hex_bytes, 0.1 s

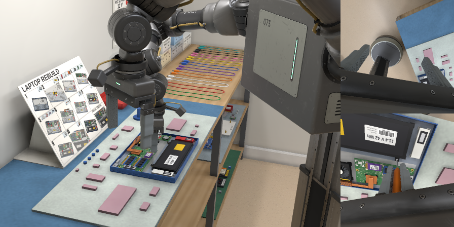R -25 677 1396, 0 100 0, 14 0 -99, 14. L -68 395 881, 0 100 0, -62 0 79, 110. Base. Camera 766, 2 37 93, 100 -4 0

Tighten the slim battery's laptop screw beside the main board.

7F47FD8008017FD578FFF800800800800800800000800800800
